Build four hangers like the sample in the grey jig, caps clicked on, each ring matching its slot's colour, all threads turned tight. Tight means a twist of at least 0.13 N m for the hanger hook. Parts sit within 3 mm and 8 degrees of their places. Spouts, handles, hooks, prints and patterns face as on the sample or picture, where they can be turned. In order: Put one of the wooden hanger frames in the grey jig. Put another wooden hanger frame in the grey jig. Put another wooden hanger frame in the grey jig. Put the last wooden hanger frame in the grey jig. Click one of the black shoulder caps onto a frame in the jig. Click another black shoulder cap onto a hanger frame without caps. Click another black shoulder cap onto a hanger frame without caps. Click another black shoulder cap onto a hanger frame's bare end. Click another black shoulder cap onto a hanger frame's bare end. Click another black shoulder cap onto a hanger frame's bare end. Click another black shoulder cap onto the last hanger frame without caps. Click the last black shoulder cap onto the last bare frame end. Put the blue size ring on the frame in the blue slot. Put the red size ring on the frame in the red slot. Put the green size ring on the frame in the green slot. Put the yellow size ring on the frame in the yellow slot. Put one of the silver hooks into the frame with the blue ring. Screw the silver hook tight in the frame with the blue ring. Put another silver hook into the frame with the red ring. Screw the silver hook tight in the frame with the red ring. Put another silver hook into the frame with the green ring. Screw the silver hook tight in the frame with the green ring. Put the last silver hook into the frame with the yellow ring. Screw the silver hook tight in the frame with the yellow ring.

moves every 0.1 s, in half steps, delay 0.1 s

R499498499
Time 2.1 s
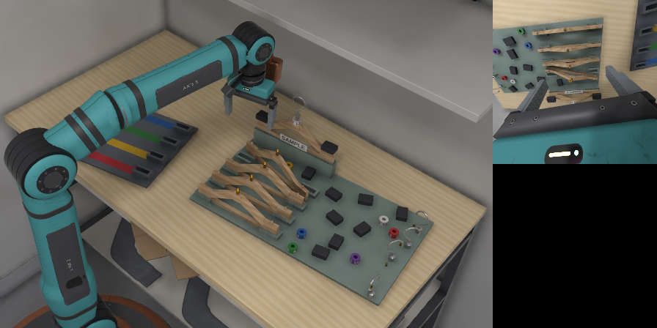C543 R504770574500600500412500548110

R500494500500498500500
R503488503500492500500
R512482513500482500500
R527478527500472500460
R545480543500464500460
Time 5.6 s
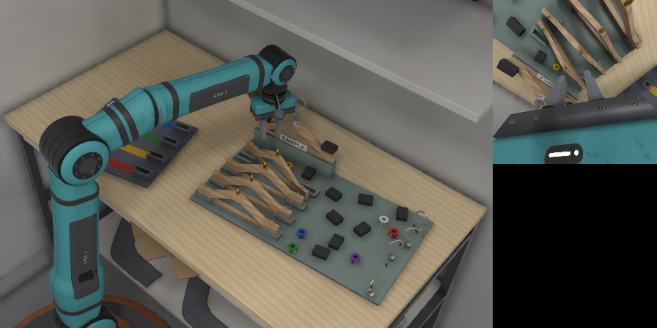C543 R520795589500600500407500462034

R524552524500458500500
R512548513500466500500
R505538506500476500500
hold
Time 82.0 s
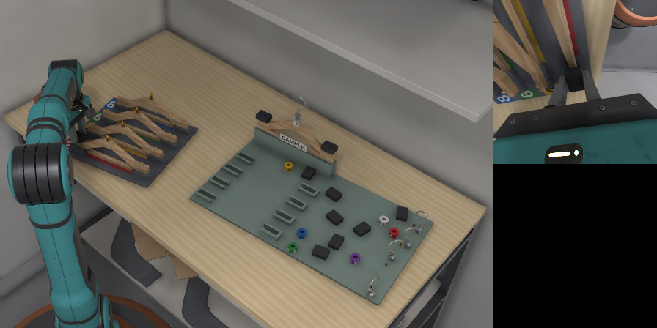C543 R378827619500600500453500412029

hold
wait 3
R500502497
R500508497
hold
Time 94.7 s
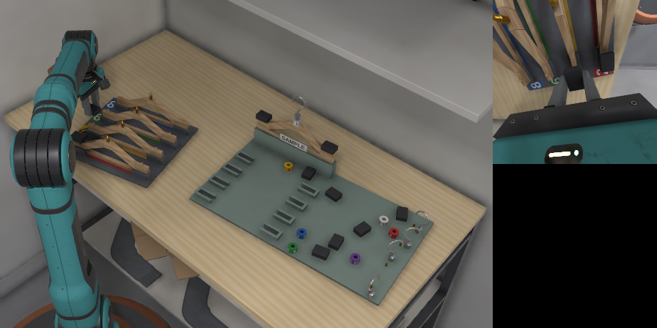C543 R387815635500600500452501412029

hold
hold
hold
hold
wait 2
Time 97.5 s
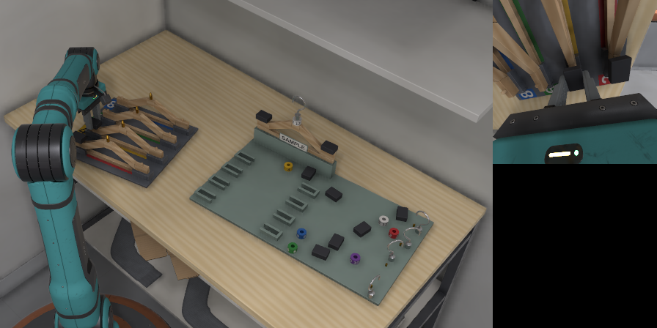C543 R387828636500600501453500412029

R500524497
R500512497
R500500497500500500500
R500488497
R500486497
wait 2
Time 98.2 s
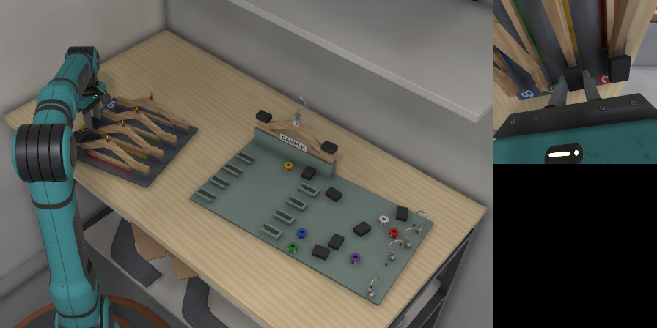C543 R387827636500600501453500412029

hold
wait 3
R501502499
R501506499
R501508499
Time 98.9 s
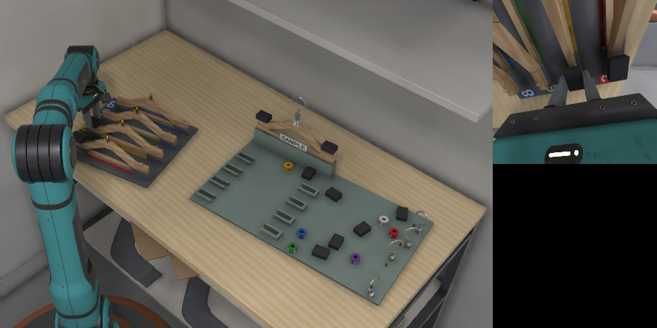C543 R387827636500600501453500412029

R500504497500500500518
hold
R500498497
hold
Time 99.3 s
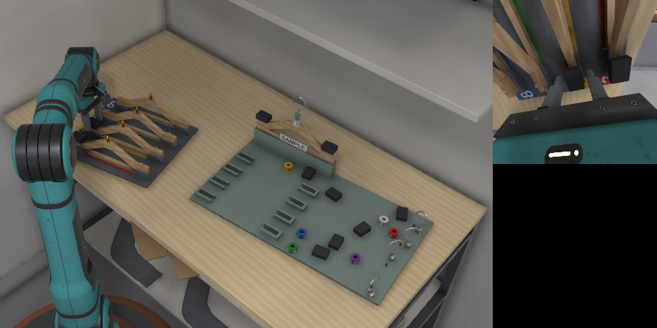C543 R387828636500600501453500412047

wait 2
R500482497
R503464497500502500500
R512434492500508500500
R526412484500516500500
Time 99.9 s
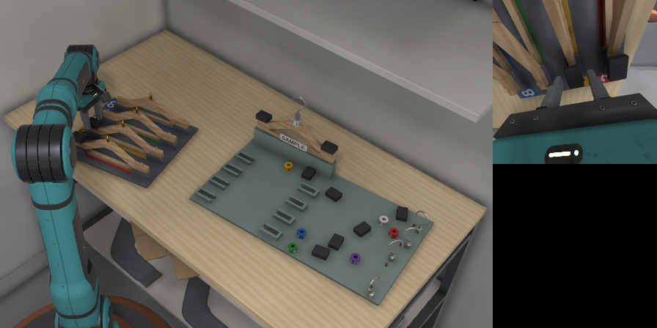C543 R387825636500600500452500412047

R557408467500526500500
R584416453500530500500
R606440441500532500500
R619458435500532500500
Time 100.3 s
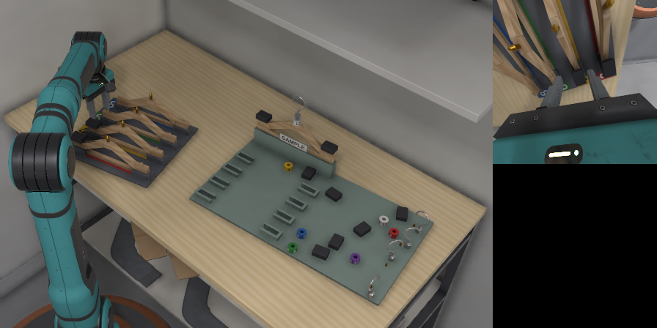C543 R396811631499600500441500420047

R625476432499530499500
R628488432499528499500
R629494431499526499500
R629498431500526497500
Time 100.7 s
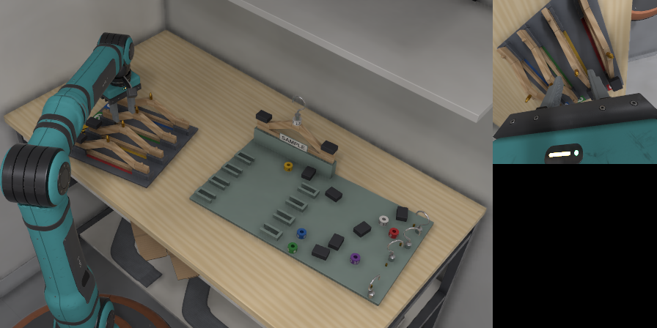C543 R416807620499600500428500431047

R629498431500526497500
R629500431500526497500
R631500433499526499500
R631500433499526499500
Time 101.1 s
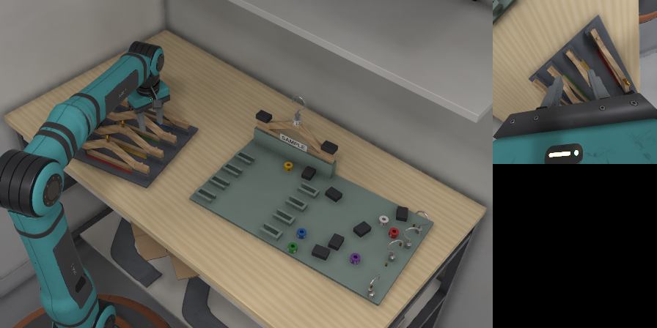C543 R437807609499600501418500442047

R632500434499526499500
R632500434499526499500
R633500436499526499500
R633500438499526499500
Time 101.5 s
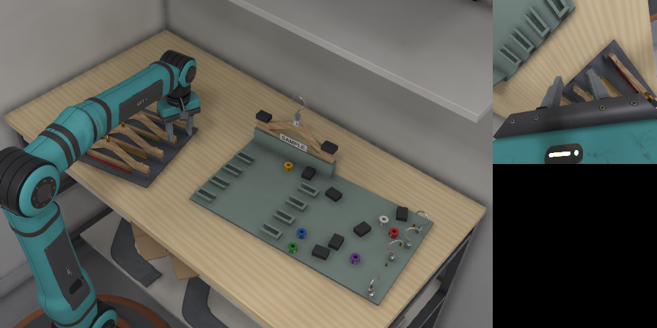C543 R459807599499600500411499455047

R635498440500526497500
R636500441500526497500
R636500441499526499500
R634500443499526499500
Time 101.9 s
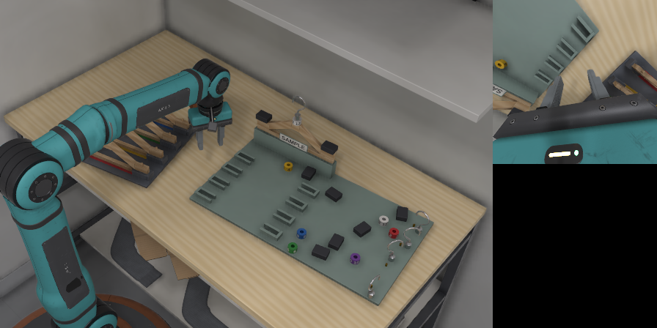C543 R480807589499600501405500469047

R636500444499526499500
R636500444499526499500
R637500448499526499500
R637500448499526499500
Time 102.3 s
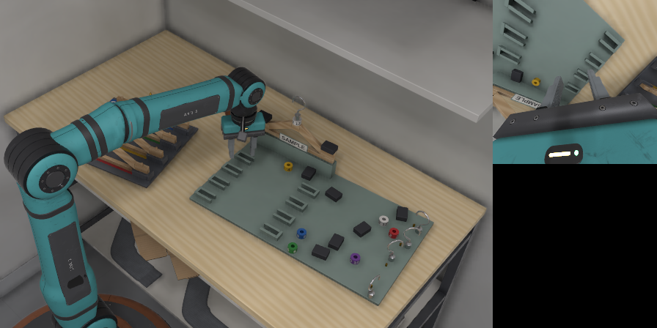C543 R502807580499600501401499484047

R637500451499526499500
R638500453499526499500
R640500454499526499500
R641500456499526499500
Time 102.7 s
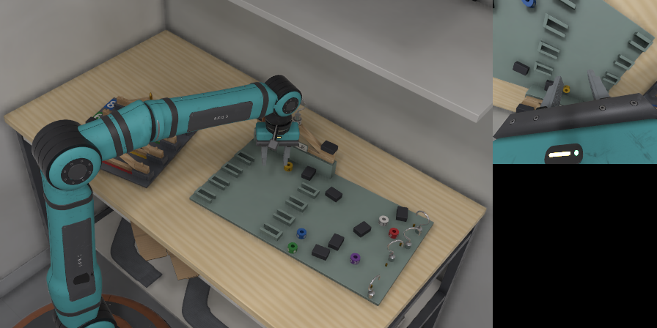C543 R525807572499600501400499499047

R639500457499526499500
R639500460499526499500
R638500461499524499500
R639500466500522497500
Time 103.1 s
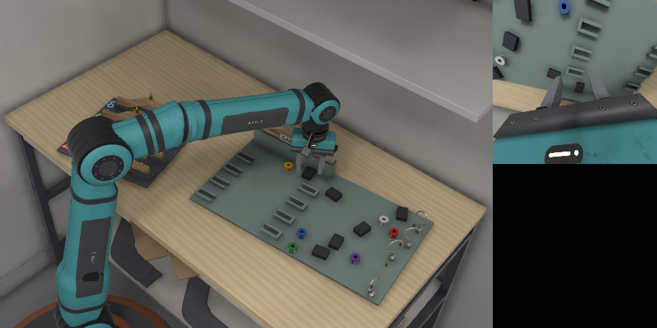C543 R548807565499600501401499514047

R639500468500518497500
R640498473
R641498477499506499500
R641500480
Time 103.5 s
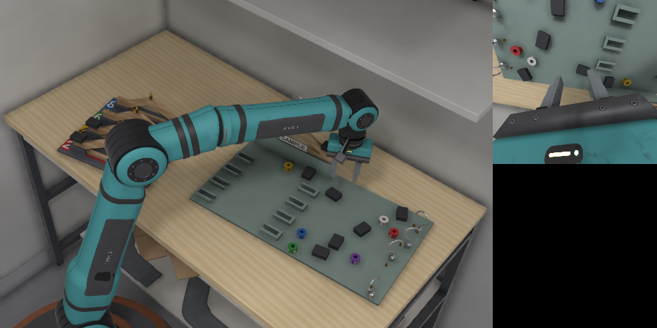C543 R571807560500600501403499523047

R640508481
R638516480
R633534482
R623552483
